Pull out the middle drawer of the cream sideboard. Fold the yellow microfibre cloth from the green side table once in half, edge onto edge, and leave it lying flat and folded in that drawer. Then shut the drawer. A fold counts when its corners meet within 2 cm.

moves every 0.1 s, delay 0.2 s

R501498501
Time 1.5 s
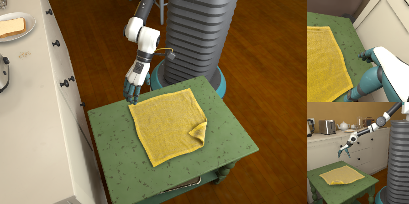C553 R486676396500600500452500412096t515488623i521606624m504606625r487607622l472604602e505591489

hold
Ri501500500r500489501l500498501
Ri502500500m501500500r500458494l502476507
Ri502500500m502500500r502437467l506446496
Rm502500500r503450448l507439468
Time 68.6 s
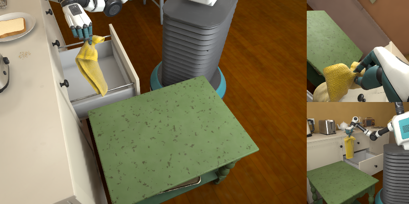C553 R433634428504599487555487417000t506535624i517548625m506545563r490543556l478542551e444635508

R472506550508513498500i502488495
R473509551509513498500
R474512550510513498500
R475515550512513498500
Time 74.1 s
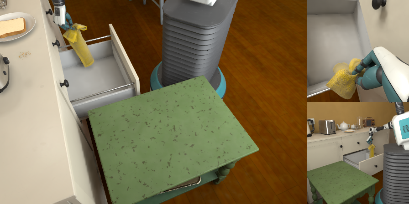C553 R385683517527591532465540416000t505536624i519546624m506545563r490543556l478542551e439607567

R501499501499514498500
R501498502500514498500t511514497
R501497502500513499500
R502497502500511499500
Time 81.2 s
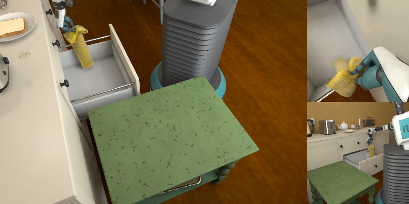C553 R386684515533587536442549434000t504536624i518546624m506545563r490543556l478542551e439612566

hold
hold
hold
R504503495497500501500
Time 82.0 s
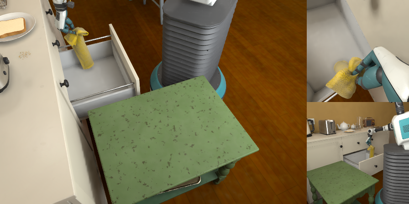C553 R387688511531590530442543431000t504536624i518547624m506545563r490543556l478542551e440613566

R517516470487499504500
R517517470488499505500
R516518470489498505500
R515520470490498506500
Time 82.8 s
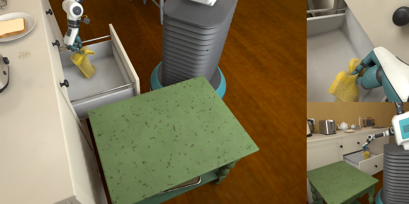C553 R398704487518598504442514420000t504536624i518547624m506545563r490543556l478542551e447631566

R515522470494499505500
R515522471495499505500
R514522472496499505500
R514523472497499504500
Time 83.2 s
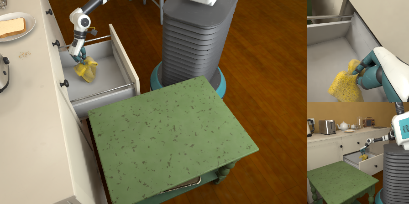C553 R403713475511599497442504418000t504536624i518547624m506545563r490543556l478542551e453644560

R513523471498498504500
R514523470499498505500
R514523470499498505500
R514523470500499505500
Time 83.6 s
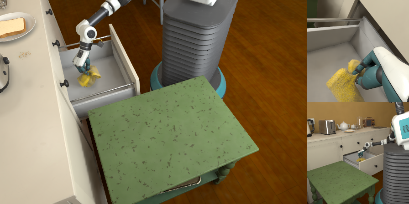C553 R407723464506600494444499417000t504536624i518547624m506545563r490543556l478542551e459655551

R514521472502499504500
R511517476502499504500
R508512482502499503500
R505506490
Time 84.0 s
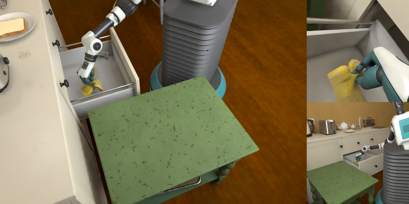C553 R412732453501600496446497416000t504536624i518547624m506545563r490543556l478542551e465662540

hold
hold
hold
hold
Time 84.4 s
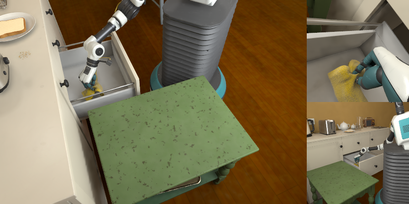C553 R413734450499600497446497416000t505536624i518547624m506545563r490543556l478542551e466664537

hold
R499498499
hold
hold
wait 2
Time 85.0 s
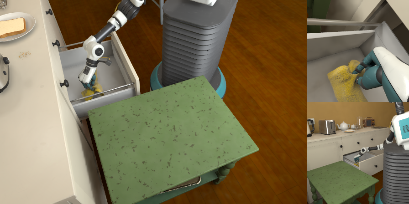C553 R412734450499600497446497416000t505536624i518547624m506545563r490543556l478542551e466663536

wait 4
R500497500
R500491500e500494497
R500482499e501485496
R500472498499500501500e502476496
R501468499e502472496
R501468500e502471496
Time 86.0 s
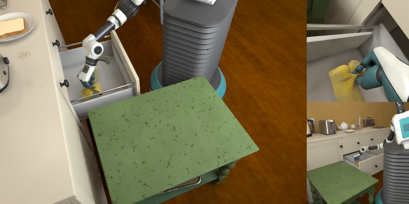C553 R412729450499600496446496416000t505536624i518547624m506545563r490543556l478542551e466659536

R501473501e503472495
R501476501e503473494
R501476500e503473494
R501476500e503472494
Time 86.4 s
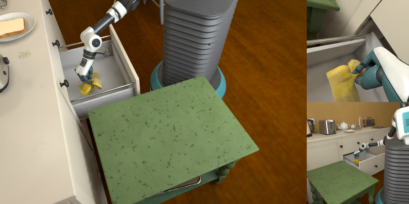C553 R412718450499600496446496416000t505536624i518547624m506545563r490543556l478542551e467648535

R502477501e503472494
R502479502501500500500e503472494
R502483502e503473491
R502491502e502481492
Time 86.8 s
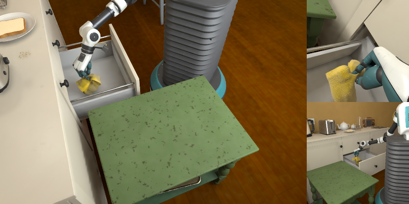C553 R412710450499600496446496416000t505536624i518547624m506545563r490543556l478542551e469637533

hold
R502500501
R501498500500500500500
hold
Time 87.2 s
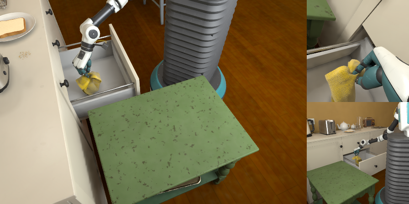C553 R412708450499600497446497416000t505536624i518547624m506545563r490543556l478542551e470632531

hold
R501496500
hold
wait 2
R500495501499500500500
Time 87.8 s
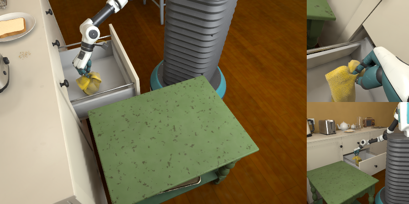C553 R412708450499600497446497416000t505536624i518547624m506545563r490543556l478542551e469632531

R500492503498500499500
R499488507497501499500
R499484511495502498500
R497478515494503498500
R496474519493504497500
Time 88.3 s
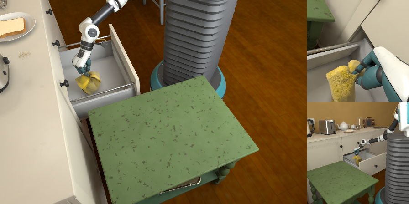C553 R412706452500600494445496416000t504536624i518547624m506545563r490543556l478542551e469632536

R494470524492504496500
R493469529492505494500
R490467533492506493500
R489468536493507493500
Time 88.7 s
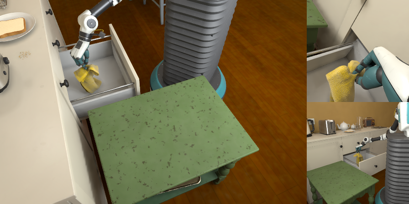C553 R410697459504599485441490420000t504537624i518547624m506545563r490543556l478542551e466630549

R487471539495507493500
R485475541496508492500
R482479542497509492500
R481484542498510492500
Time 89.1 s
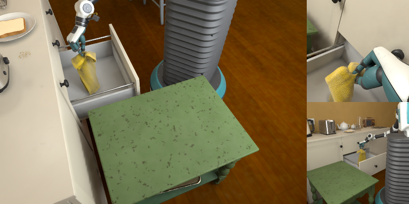C553 R405685473512596476433490427000t504537624i518547624m506545563r490543556l478542551e461620565

R481488541499511492500
R480491541499512492500
R481495540499512492500
R481498538499512493500
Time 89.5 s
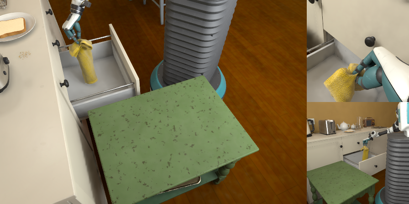C553 R398680489519594471423496437000t504537623i518547624m506545563r490543556l478542551e457610575

R483500536498513494500
R484501533498512495500
R487503529498511495500
R489503524498509496500
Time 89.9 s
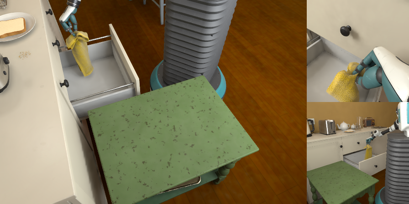C553 R390680503522591466413503450000t504537623i518547624m506545563r490543556l478542551e456605579

R492503519498508497500
R494502515498506498500
R497501511499505499500
R499499506
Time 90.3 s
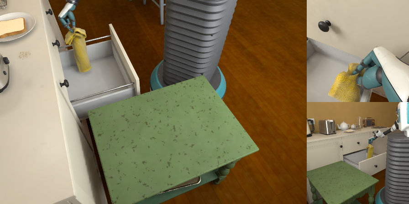C553 R385682512523589461408506461000t504537623i518547624m506545563r490543556l478542551e457605580

R500498503
hold
hold
hold
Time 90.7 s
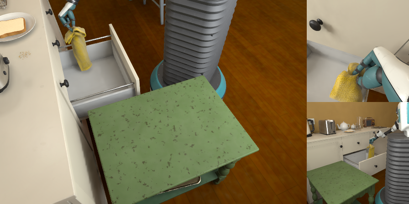C553 R384682514522589459407507464000t504537623i518547624m506545563r490543556l478542551e457605581

hold
hold
R502498499
hold
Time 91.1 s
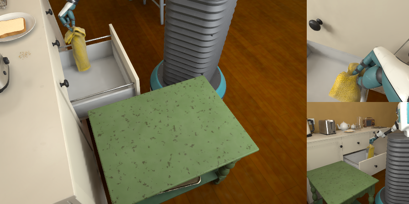C553 R384682514522589459407506464000t504537623i518547624m506545563r490543556l478542551e457605581

hold
hold
hold
hold
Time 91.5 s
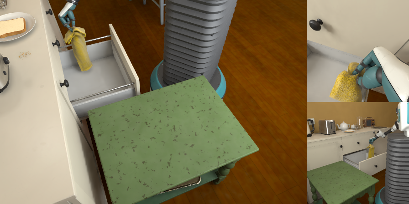C553 R385682514522589459407506464000t504537623i518547624m506545563r490543556l478542551e457605581

hold
hold
hold
hold
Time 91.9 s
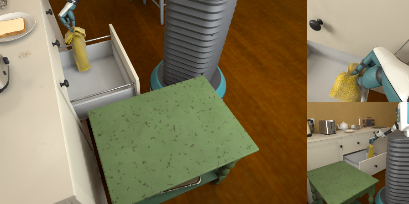C553 R385682514522589459407506464000t504537623i518547624m506545563r490543556l478542551e457605581

hold
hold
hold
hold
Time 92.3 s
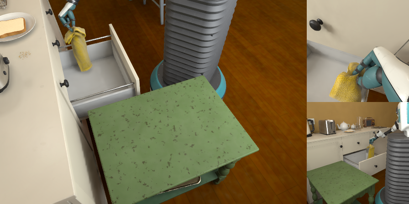C553 R385682514522589459407506464000t504537623i518547624m506545563r490543556l478542551e457605581

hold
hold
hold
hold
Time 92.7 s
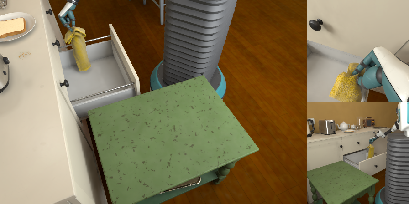C553 R385682514522589459407506464000t504537623i518547624m506545563r490543556l478542551e457605581

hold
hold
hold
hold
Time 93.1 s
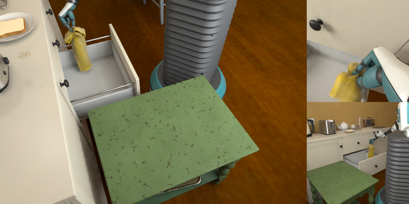C553 R385682514522589459407506464000t504537623i518547624m506545563r490543556l478542551e457605581

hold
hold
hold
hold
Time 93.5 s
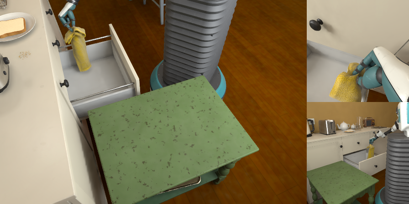C553 R385682514522589459407506464000t504537623i518547624m506545563r490543556l478542551e457605581

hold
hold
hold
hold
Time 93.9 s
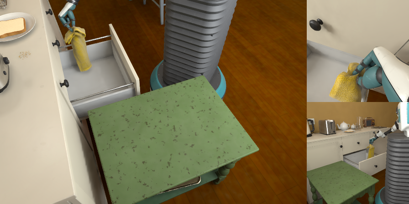C553 R385682514522589459407506464000t504537623i518547624m506545563r490543556l478542551e457605581

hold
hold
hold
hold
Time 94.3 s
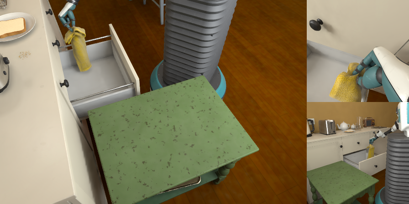C553 R385682514522589459407506464000t504537623i518547624m506545563r490543556l478542551e457605581

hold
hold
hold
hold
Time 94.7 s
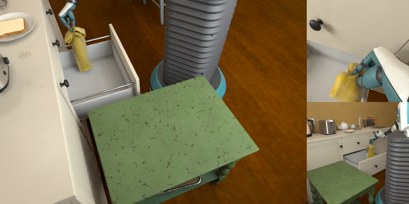C553 R385682514522589459407506464000t504537623i518547624m506545563r490543556l478542551e457605581

R506502492
R511507485499500502500
R516512477498499502500
R519514473498499502500
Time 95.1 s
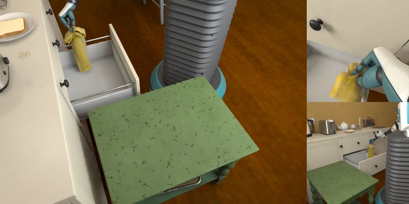C553 R386683512522589459407506464000t504537623i518547624m506545563r490543556l478542551e458607580

R521514470498498502500
R522514470498497502500
R521514470498496502500
R520516470499496503500
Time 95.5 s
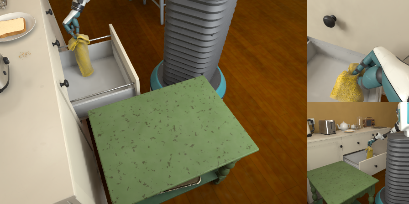C553 R392689502520588457408503462000t504537623i518547624m506545563r490543556l478542551e462615576

R519518471501495504500
R518519471502494505500
R517520471503494505500
R516521472504494506500
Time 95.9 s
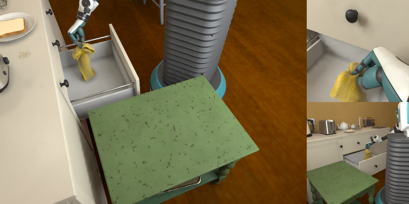C553 R400697491519589458410499456000t504537623i518547624m506545563r490543556l478542551e466624569

R516522472505494506500
R515522473505494506500
R515523473506493506500
R515523473507493506500
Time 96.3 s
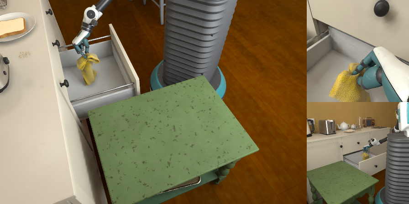C553 R406706480515592465414495448000t504537623i518547624m506545563r490543556l478542551e470631558

R514524472509493506500
R513523473510492505500
R513522473511491505500
R512519476511491504500
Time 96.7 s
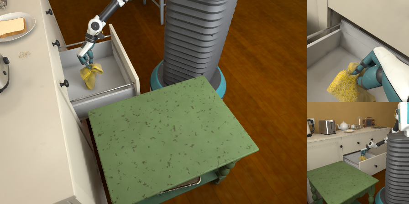C553 R411716470511596475420494440000t504537624i518547624m506545563r490543556l478542551e473635544

R509515481509492503500
R505510487507494502500
R503504494
hold
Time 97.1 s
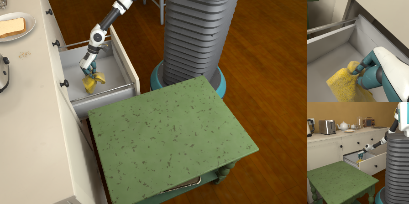C553 R414724461509599489428499431000t505537624i518547624m506545563r490543556l478542551e473635531

hold
hold
hold
hold
hold
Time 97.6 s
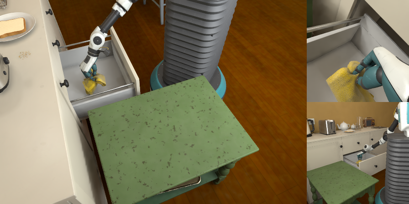C553 R414725461508599491429500430000t505536624i518547624m506545563r490543556l478542551e473635530

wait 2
R501495502500499500500
R501492502499498501500
R500488504497496501500
R499483505495495502500
R498477508494493502500
R498472510492491503500
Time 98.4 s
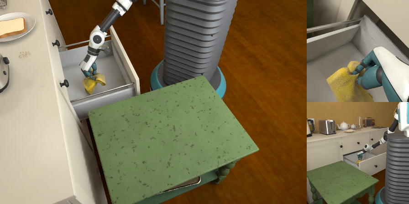C553 R414723461508599489431498427000t505536624i518547624m506545563r490543556l478542551e473635534

R499468512491488504500
R500465514490487505500
R501463515489487506500
R502464517489488506500
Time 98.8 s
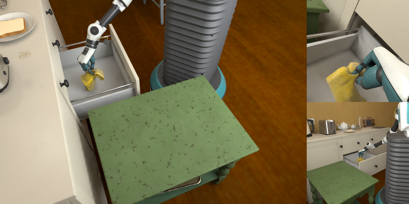C553 R413713465505598480442487420000t505536624i518547624m506545563r490543556l478542551e473635546

R502465520489488507500
R504466523489488508500
R505467526489488509500
R506468528489489509500
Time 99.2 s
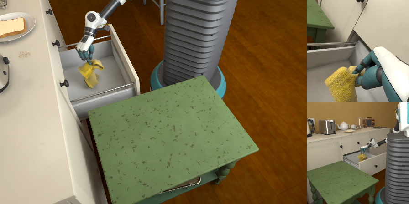C553 R413700471501594467458471414000t505536624i518547624m506545563r490543556l478542551e474633561

R506469530489490509500
R507471532489491510500
R507474532490492510500
R507477530491493509500
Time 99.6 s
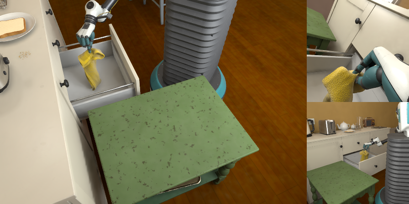C553 R415688482496588454475454415000t505536624i518547624m506545563r490543556l478542551e474626576

R506480526492495507500
R505484520494497506500
R504489514496498504500
R503493508
